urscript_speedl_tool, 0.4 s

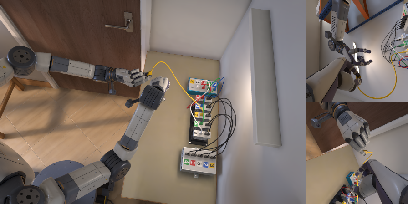R 79 921 444, 42 91 2, -14 5 99, 17, tips 15 25 124, 15 69 125, 6 43 74, -10 40 66, -21 39 60. L 14 897 524, 94 -1 34, -28 51 81, 0, tips 15 -39 124, 16 -58 125, 7 -45 63, -10 -43 56, -22 -41 51. Base. Camera 2000, 4 91 40, 100 -4 0

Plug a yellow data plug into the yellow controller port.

speedl(in_tool([0.058, 0.192, -0.097, 0.01, 0.53, -0.56]), a=5) # right
rq_move(211) # right
set_thumb([0.000, 0.000, 0.000]) # right
set_index([0.000, 0.000, 0.000]) # right
set_middle([0.000, 0.000, 0.000]) # right
set_ring([0.000, 0.000, 0.000]) # right
set_little([0.000, 0.000, 0.000]) # right
speedl(in_tool([0.111, 0.078, -0.011, 0.10, -0.37, 0.94]), a=5) # left
rq_move(253) # left
set_thumb([0.000, 0.000, 0.000]) # left
set_index([0.000, 0.000, 0.000]) # left
set_middle([0.000, 0.000, 0.000]) # left
set_ring([0.000, 0.000, 0.000]) # left
set_little([0.000, 0.000, 0.000]) # left
set_base([0.000, 0.000, 0.000])
